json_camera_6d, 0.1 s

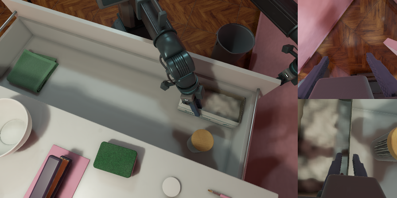R 185 41 677, 41 56 72, -37 82 -43, 22. L 510 -51 744, 0 36 93, -91 38 -15, 80. Camera 707, 0 -37 -93
{"right": {"position": [0.185, 0.041, 0.677], "rotation": [0.834, 0.092, -0.544, -0.373, 0.821, -0.433], "gripper": 0.022}, "left": {"position": [0.510, -0.051, 0.744], "rotation": [0.407, 0.851, -0.333, -0.913, 0.380, -0.146], "gripper": 0.080}}

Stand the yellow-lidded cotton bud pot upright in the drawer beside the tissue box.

{"right": {"position": [0.183, 0.033, 0.660], "rotation": [0.768, 0.020, -0.640, -0.395, 0.802, -0.449], "gripper": 0.022}, "left": {"position": [0.510, -0.051, 0.744], "rotation": [0.407, 0.850, -0.334, -0.913, 0.380, -0.146], "gripper": 0.080}}
